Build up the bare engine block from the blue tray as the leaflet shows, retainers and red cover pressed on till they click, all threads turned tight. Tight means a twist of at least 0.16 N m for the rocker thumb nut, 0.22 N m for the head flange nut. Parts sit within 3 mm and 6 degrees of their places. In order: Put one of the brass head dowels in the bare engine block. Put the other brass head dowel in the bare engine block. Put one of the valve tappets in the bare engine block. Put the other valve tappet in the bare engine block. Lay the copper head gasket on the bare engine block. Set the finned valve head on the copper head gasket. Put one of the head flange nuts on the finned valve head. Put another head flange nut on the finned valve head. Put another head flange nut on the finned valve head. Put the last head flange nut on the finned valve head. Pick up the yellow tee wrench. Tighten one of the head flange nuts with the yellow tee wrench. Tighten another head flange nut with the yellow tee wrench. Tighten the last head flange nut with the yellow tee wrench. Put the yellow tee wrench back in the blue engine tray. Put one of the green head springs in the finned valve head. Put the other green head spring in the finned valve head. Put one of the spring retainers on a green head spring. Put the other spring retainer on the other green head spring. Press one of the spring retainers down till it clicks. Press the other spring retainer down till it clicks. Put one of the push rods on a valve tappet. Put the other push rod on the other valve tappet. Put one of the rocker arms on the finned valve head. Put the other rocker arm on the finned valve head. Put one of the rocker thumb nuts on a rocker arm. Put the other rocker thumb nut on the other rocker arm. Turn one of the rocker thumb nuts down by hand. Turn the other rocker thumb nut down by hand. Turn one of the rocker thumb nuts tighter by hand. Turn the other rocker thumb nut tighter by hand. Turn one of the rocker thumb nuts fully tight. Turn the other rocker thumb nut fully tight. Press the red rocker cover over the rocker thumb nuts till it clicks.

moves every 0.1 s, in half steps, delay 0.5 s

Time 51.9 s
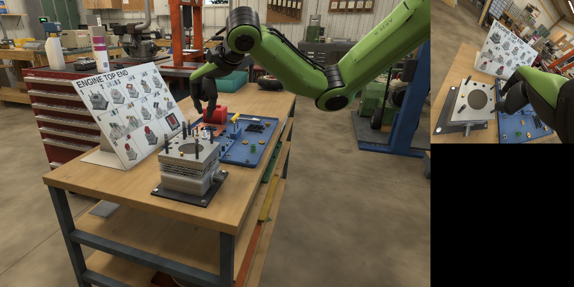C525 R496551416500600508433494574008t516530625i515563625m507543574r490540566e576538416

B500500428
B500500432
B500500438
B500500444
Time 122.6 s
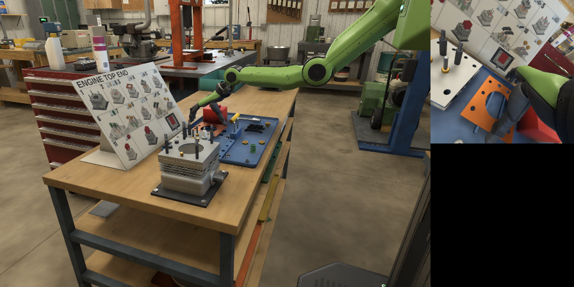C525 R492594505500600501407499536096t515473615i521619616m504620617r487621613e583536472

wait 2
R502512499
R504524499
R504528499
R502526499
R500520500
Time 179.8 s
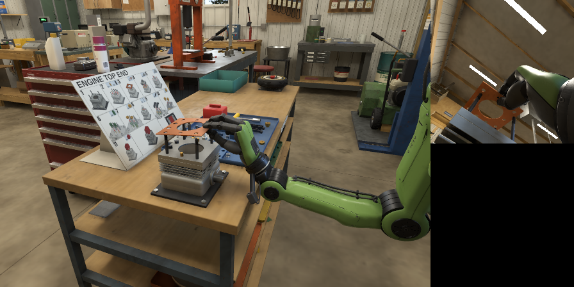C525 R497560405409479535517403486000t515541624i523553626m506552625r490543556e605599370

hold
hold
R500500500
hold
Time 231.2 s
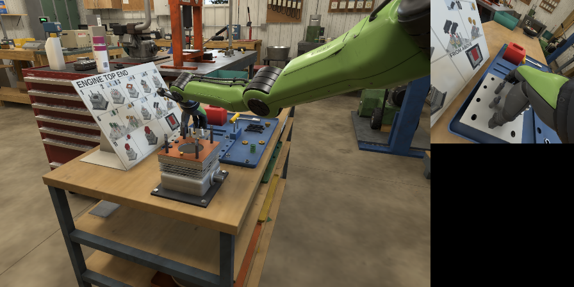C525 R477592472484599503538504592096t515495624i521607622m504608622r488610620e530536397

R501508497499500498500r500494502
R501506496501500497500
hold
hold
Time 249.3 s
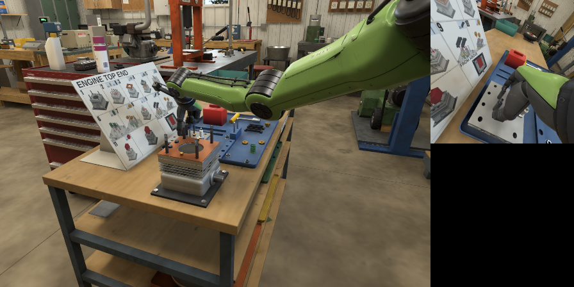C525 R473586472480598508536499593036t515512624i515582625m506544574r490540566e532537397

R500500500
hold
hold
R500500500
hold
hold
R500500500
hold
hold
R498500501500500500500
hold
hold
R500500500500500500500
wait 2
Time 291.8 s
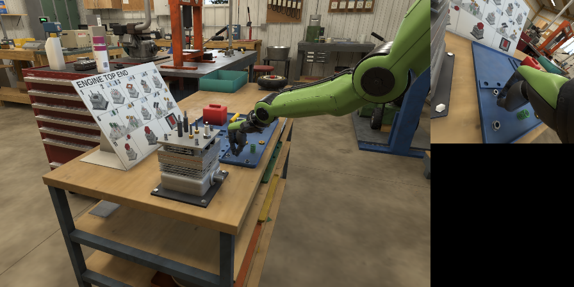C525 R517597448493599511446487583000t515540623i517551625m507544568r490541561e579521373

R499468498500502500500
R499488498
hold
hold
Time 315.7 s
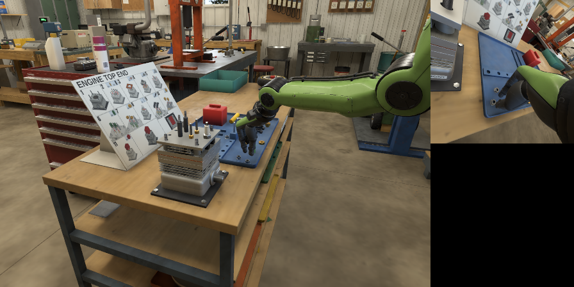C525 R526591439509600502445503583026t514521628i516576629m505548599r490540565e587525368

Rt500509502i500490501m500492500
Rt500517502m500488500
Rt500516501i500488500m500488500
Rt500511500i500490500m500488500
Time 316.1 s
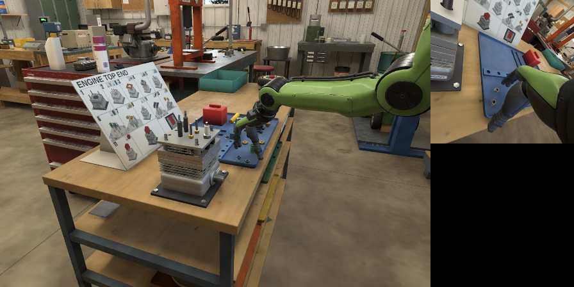C525 R526591439509600502445503583096t515489623i523602626m506604626r490540566e587525368

Rt500510500i500489500m500488500
Rt500512500i500489500m500488500
Rt500511500i500489500m500488500
Rt500509500i500488500m500488500
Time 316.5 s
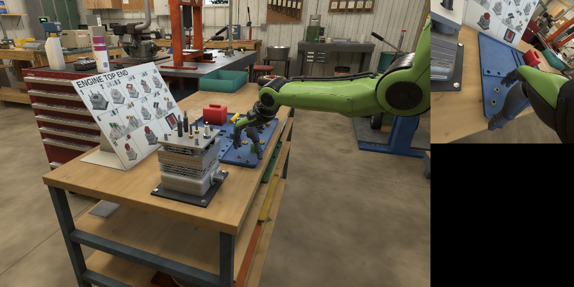C525 R526591439509600502445503583086t515496625i524596626m506598625r490540566e587525368

Rt500509500i500488500m500488500
Rt500510500i500494500m500495500
Rt500504500i500494500m500495500
Rt500504500
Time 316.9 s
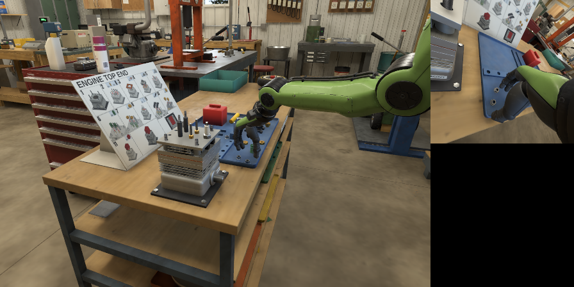C525 R526591439509600502445503583056t515512625i524582626m506583625r490540566e587525368

Rt500508498i499494499m500495499r500500499
Rt500502499i500499499m500499499r500500499
Ri500501500r500499500
Rm500501501r500500501
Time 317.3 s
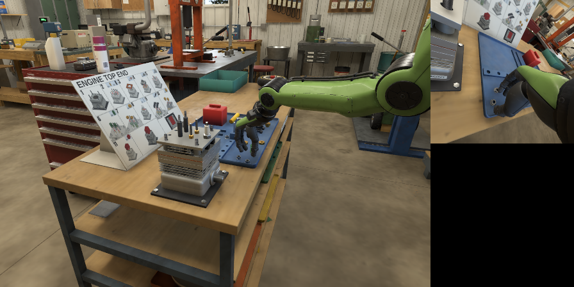C525 R526591439509600502445503583028t515525625i524569626m506569626r490540566e587525368

Rm500500501
hold
hold
hold
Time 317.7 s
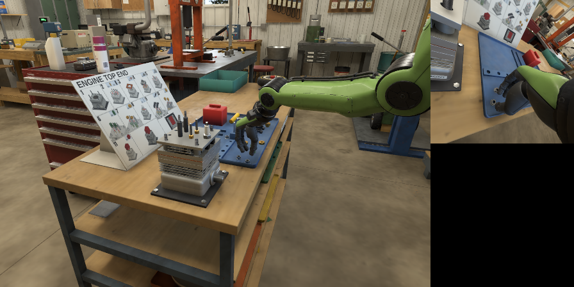C525 R526591439509600502445503583019t515530624i523564625m506565625r490540566e587525368

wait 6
R500502500
R500506500
R497508499
R497510499500498500500
hold
R500504500
hold
hold
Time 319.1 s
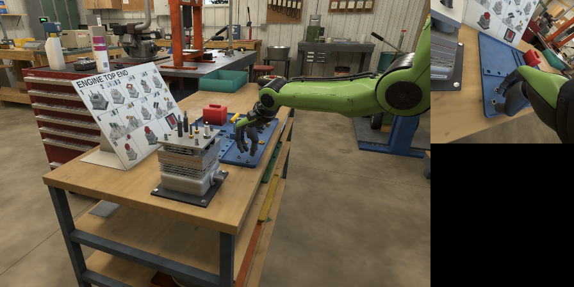C525 R526592439509600502445503583022t515528624i524566626m506565626r490540567e587525369

hold
hold
hold
hold
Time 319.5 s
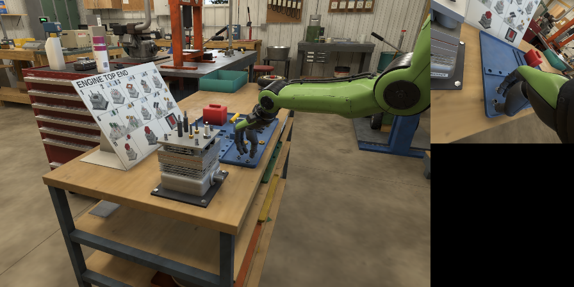C525 R526593439509600502444503583022t515528624i524566626m506565626r490540567e586525369

hold
hold
R501512497500498500500
R501524497
R499526498500498500500
R500518500500498500500
R500510500
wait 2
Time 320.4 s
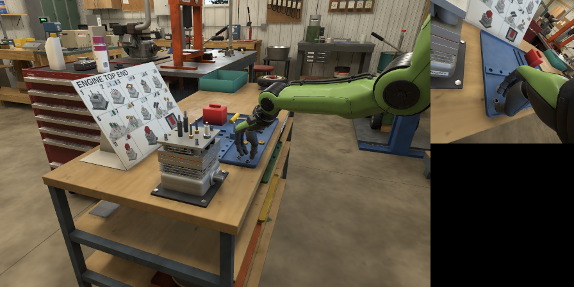C525 R526595439509600502444503582022t515528624i524566626m506565626r490540567e586525369

hold
hold
Rt500504501i500495500m500495500
hold
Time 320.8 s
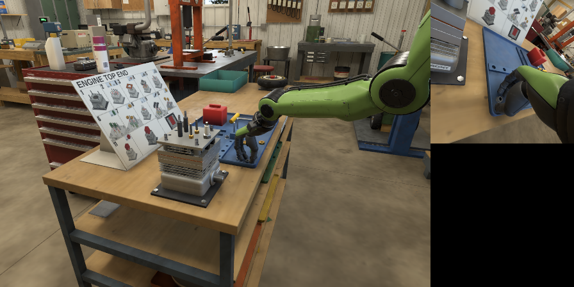C525 R526599439509600502443503582022t515528624i524566626m506565626r490540567e585525369

Rt500504500
Rt500504499i500497499m500497499r500500499
Rt500502500i500499500m500499500
hold
Rm500501500
hold
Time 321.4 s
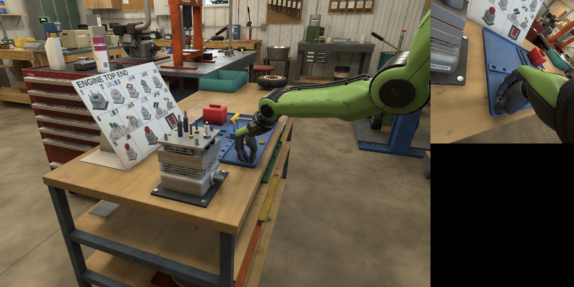C525 R526599439509600502443504582012t515533624i524560625m506560625r490540566e585525369

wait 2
Rt500501500i500499500m500498500
hold
Rm500499500
hold
R501500504
R504500511500504500500
R506498519500506500500
R507500523500506500500
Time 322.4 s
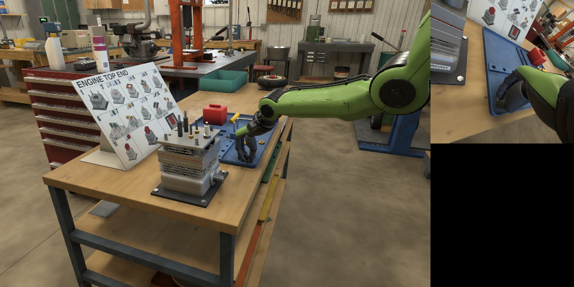C525 R526599439509600502443504582010t515534625i524559626m506559625r490540566e585525369

R505500523500504500500
R501498523500504500500
R498498520
R495498518500502500500
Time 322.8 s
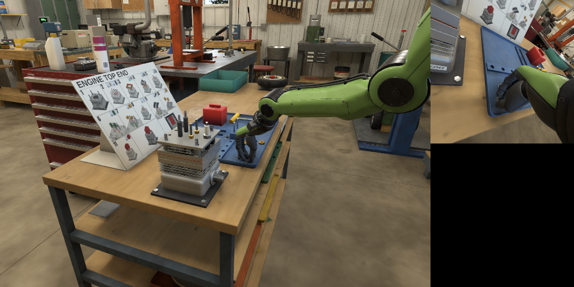C525 R526599440509600502444504583010t515534625i524559626m506559625r490540566e584524370

R495500516
R492500515
R491500511
R486498509500498500500
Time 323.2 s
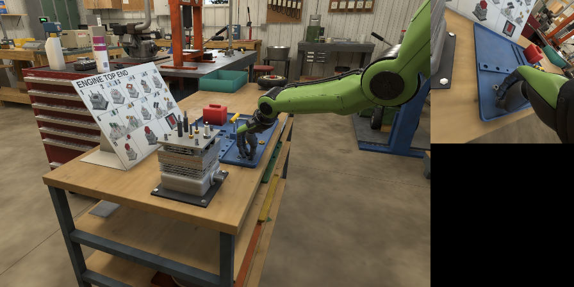C525 R527598445509600502447504585010t515534625i524559626m506559625r490540566e581522374

R485500507
R487500506500498500500
R490500503
hold
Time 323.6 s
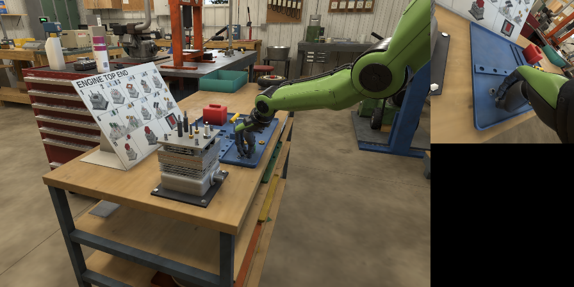C525 R525599449509600501448504585010t515534625i524559626m506559625r490540566e578519377

hold
hold
R500500500t500495500i500505500m500505500
hold
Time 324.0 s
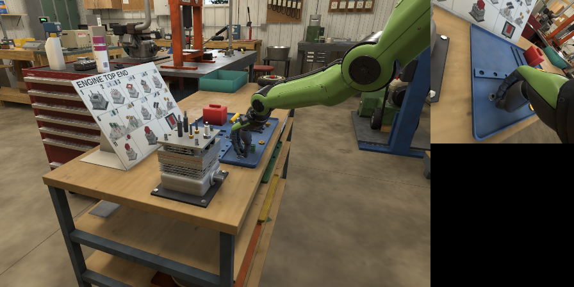C525 R523599450509600501446504584010t515534625i524559626m506559625r490540566e574517379

hold
hold
hold
hold
hold
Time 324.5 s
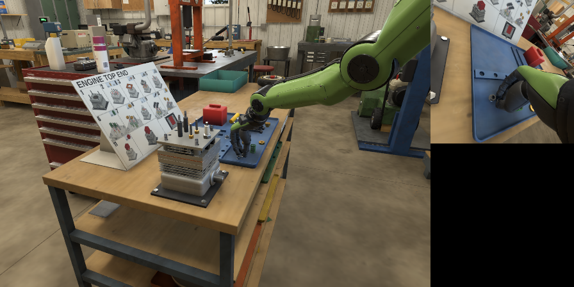C525 R523599450509600501446504584012t515533625i524560626m506560625r490540566e574516379

hold
R498490501
R500474500
R500462500500504500500
R502456499
R500462500500504500500
hold
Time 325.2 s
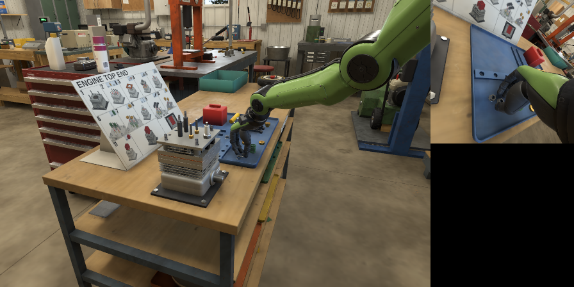C525 R523599450509600501446504584020t515529625i524564626m506564625r490540566e574516379

R500496500500500500500
hold
hold
hold
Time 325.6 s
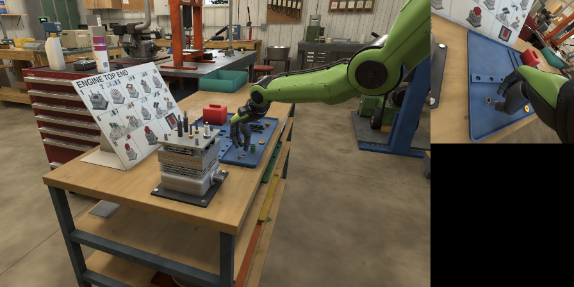C525 R523590450509600502448504585020t515529625i524564626m506564625r490540566e579519377

R499500498t500499500i500502500
Rt500490501i499512502m499492494
Rt500476502i497527502m499481477
Rt500466499i496534499m500481461
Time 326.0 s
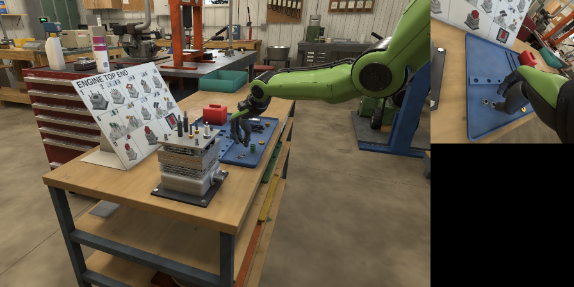C525 R523589450509600502449503586020t515529625i524564626m506564625r490540566e579519377

Rt500469497i493527496m501490460
R500500500m501498477
Ri496505498m501499492
Rm500500496
Rm500501497
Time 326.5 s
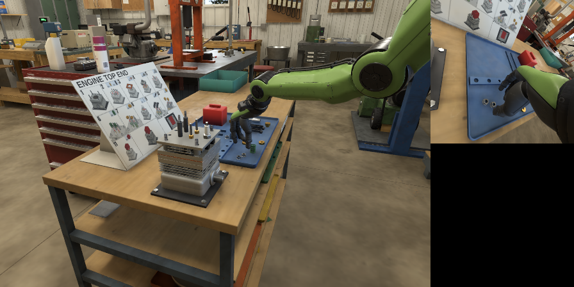C525 R522589450509600502449503586046t515507627i521591628m505545600r490540566e579519377

R497510497501500504500t500512501i500492501
R493528492504502511500t500516500i500489501
R491540484505502515500t500514498i500488501
R491540484505502515500t500510493i500487491
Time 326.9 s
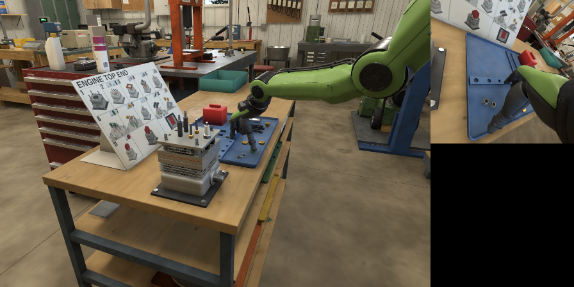C525 R522589450509600502449503586071t515488623i515605624m506542576r490540566e579519377

R494528487504500513500t501512485i500487486
R498514492t501510486i501489484
Rt501511490i501490491
Rt501510496i502490496
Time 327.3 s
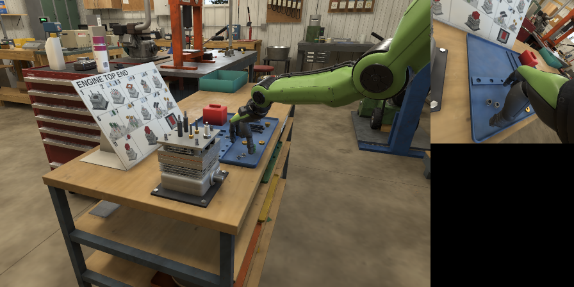C525 R521593449504600503449500586053t515501624i515595625m506544574r490540566e579520376

Rt501507498i501494499
Rt500502500i500495500
Ri500496500
hold
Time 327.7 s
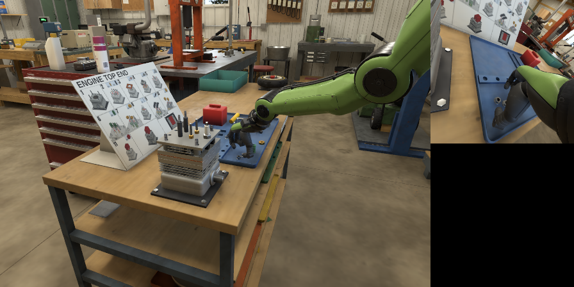C525 R520598447497600505450494586028t516517608i516576609m506544574r490540566e579521374

Rt500503500
Rt500502499i500497499
R498508501t501502499i500499500
R498518501t501503499i501497499
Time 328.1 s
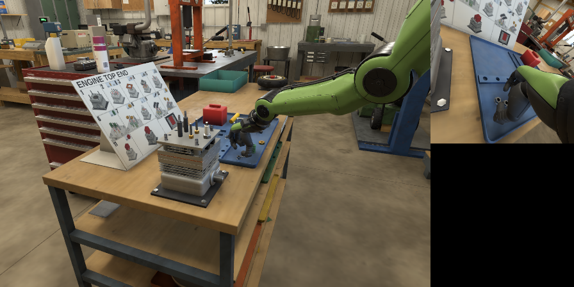C525 R520598447497600505450494586018t517523607i517569608m506544574r490540566e579521374

R498524501t501502500i500501500
R500522500500498500500
R500516500
R502512499
hold
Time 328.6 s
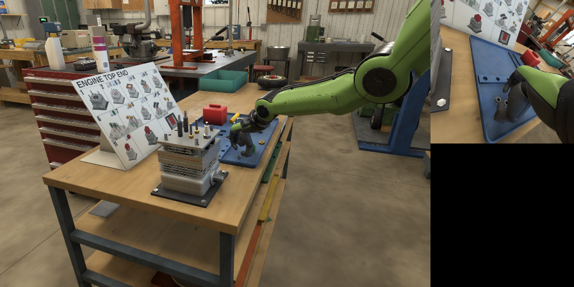C525 R520598447497600505450494586014t517525606i517566607m506544574r490540566e579521374

hold
R500500500
hold
Rt500503500i500497500
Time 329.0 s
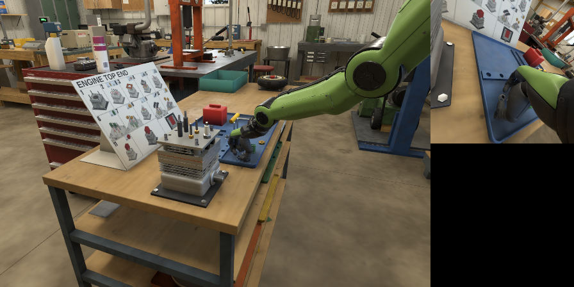C525 R520603447497600505449494586013t518527606i518566607m506544574r490540566e575519376

Rt500504500i500496500
Rt500504500i501495500
Rt500503500i501495500
Ri501495500
Rt500502500i500495500
Rt500502500i500495500
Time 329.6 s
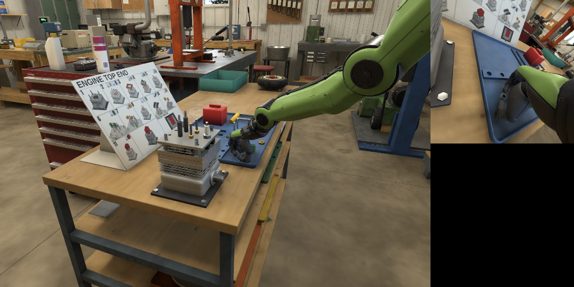C525 R520604447497600505449494586011t518529606i518565607m506544574r490540566e575518376

Rt500500499i500499499
Rt500502498i500497498m500500497r500500498
Rt500503498r500500497
Rt500504498i501496498m500500497r500500497
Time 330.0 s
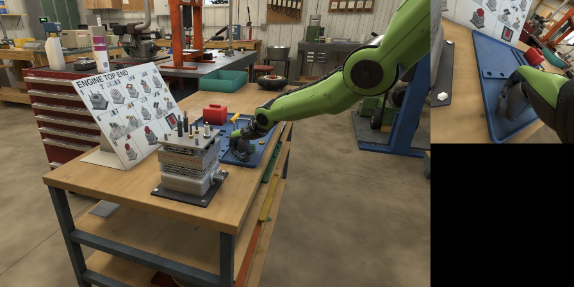C525 R520604447497600505449494586004t518532606i519559608m506544574r490540566e575518376

Rm500500497r500500497
Ri501495498m500500497r500500497
Rm500500497r500500497
hold
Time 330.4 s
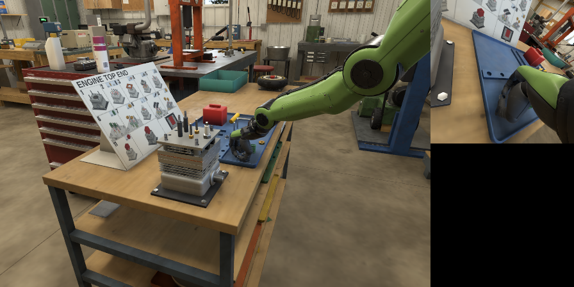C525 R520604447497600505449494586004t518532606i518559608m506544572r490540565e575518376

Rm500500497r500501498
hold
hold
R500496500m500501499r500501499
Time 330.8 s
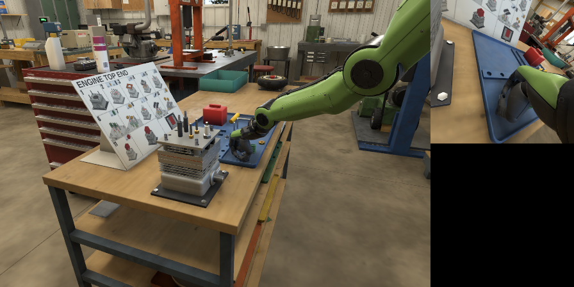C525 R520604447497600505449494586004t518533606i518559608m506544569r490540560e575518376

R500492500
R500488500
R500484500
R500476500500502500500
R500472500
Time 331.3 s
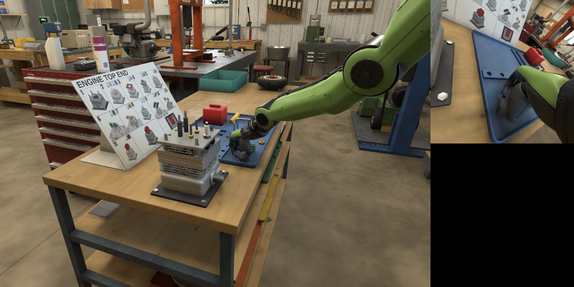C525 R520604447497600505449494586004t518533606i518559608m506544565r490541558e575519376

R500480500
hold
R499500498
hold
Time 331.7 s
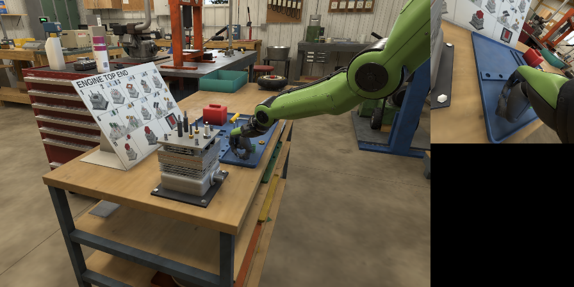C525 R520601447497600505449494586004t518533606i518559608m506545565r490542557e578520374

hold
hold
hold
R497474503500502500500
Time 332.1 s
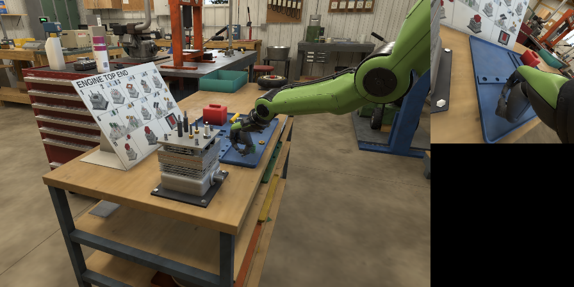C525 R520597447497600505450494586004t518533606i518559608m506545565r490542557e579521374

R493444504500504500500
R485418499
R475406487
R462406472497496499500
R447416460496490499500
R432430452496484499500
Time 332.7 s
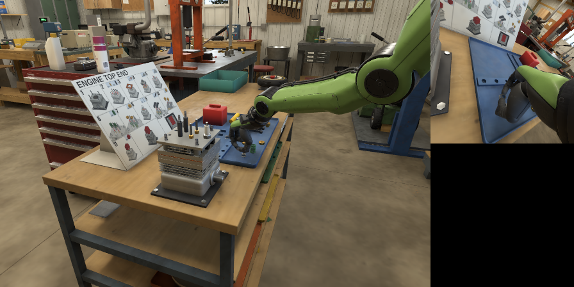C525 R519592447497600505451494587004t518533606i518559608m506545565r490542557e581522373

R424440447496480499500
R422444445496478499500
R424442445498478501500
R427438443498476501500
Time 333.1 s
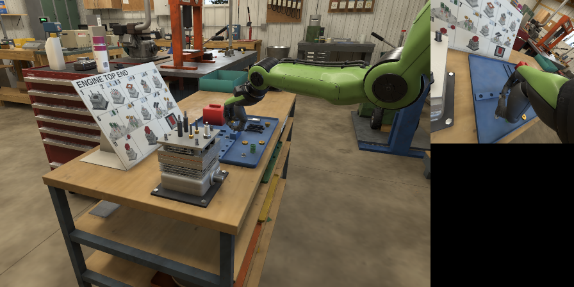C525 R513575443497600504449495586004t518533606i518559608m506545565r490542557e583523372

R431436440498476501500
R434434439498476501500
R436430438501474502500
R443428439501474502500
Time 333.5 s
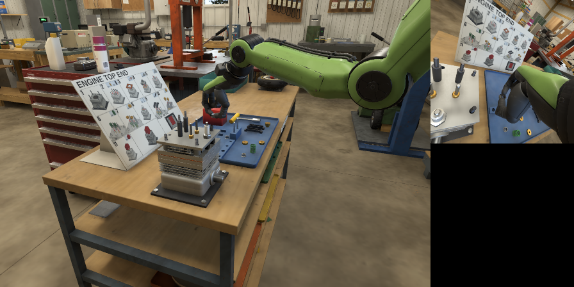C525 R496560431497600501436497577004t518533606i518559608m506545565r490542557e571522367

R447430439501474502500
R451442440501476502500
R457464444501478502500
R467508456501482502500
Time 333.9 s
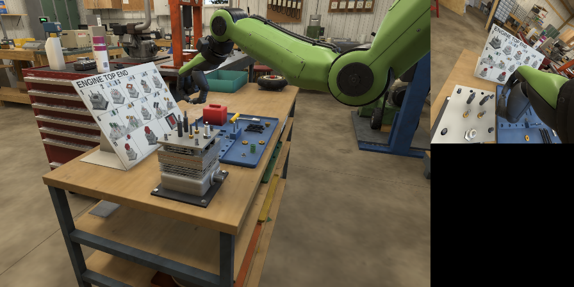C525 R482546418496600500423497563004t518533606i518559608m506545565r490542557e560519362

R480548469503488501500
R491564480t500502499i501494497
R497556490
R501534496
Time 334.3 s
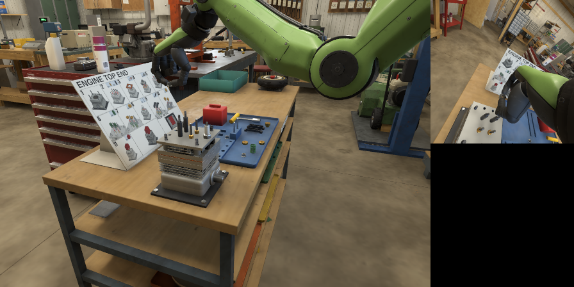C525 R473534407495600501414495550004t518533606i518559608m506545565r490542557e552516358

R499512498
hold
hold
hold
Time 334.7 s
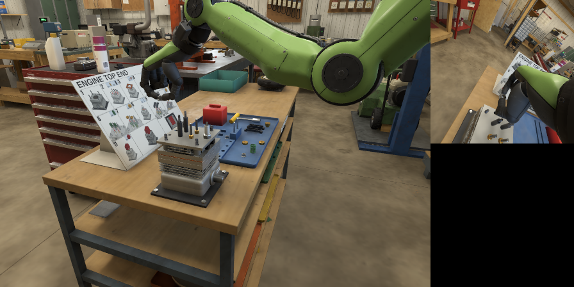C525 R469543402494600501410494544004t518533607i518559608m506545565r490542557e551517353

hold
R500504500
R500518500e500518500
R502536499e500536500
R502544499e500546500
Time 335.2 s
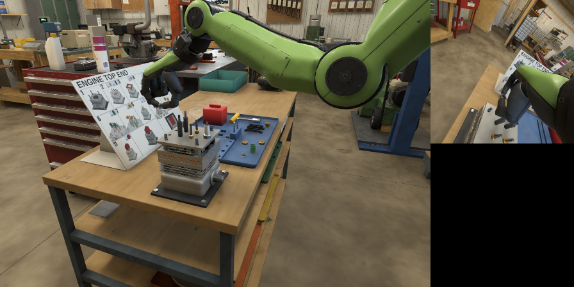C525 R469546401494600501410494544004t518532607i518558608m506545565r490542557e552518352

R500540500e500544500
R500530500e498534501
R500514500e498518501
hold
hold
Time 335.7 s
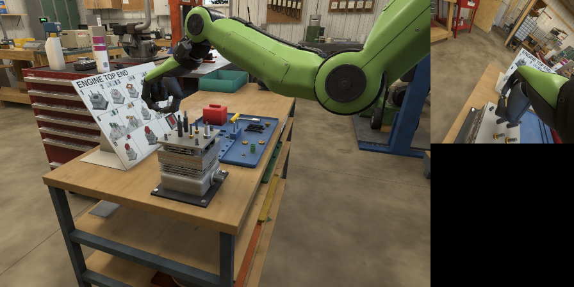C525 R469550401494600501410494544004t518532607i518558608m506545565r490542557e553522352

hold
hold
R500516500
R498526501500502500500
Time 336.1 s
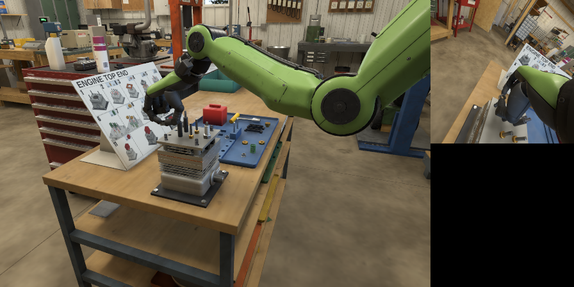C525 R469557401494600501410494544004t518532607i518558608m506545565r490542557e552529352

R500520500
R500506500
hold
R500500500
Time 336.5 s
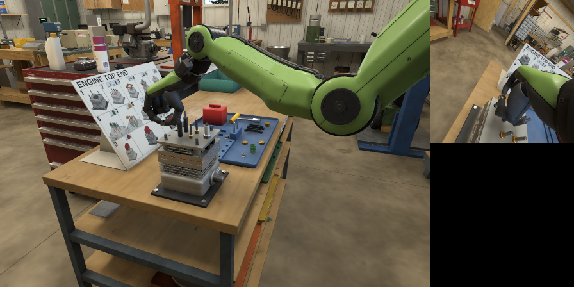C525 R469557402494600501410494544004t518532607i518558608m506545565r490542557e552529352

hold
hold
R503502503499504503500
R506506504497508503500
